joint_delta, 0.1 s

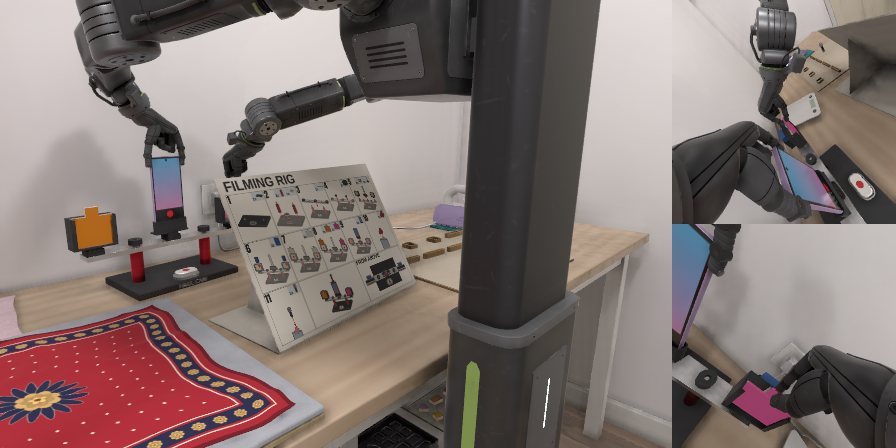R joints 74 8 -101 71 33 -60 83, 619 36 204, 11 0 -99, 99 5 11, 0, tips 13 32 105, 14 46 106, 6 37 55, -9 35 49, -18 35 44. L joints 75 37 -80 56 114 -70 -72, 610 207 274, -1 1 -100, -12 99 1, 45, tips 12 0 105, 12 -78 106, 6 -38 53, -8 -36 47, -18 -35 43. Torso joints 874. Base. Camera -374 609 356, 71 -67 -22, -68 -73 1

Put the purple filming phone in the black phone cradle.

R499500500498500501500500t500498500i500502500m500500500r500500500l500500500 L498499501498499501498485t502469498i502529498m500500500r500500500l500500500 B500500500
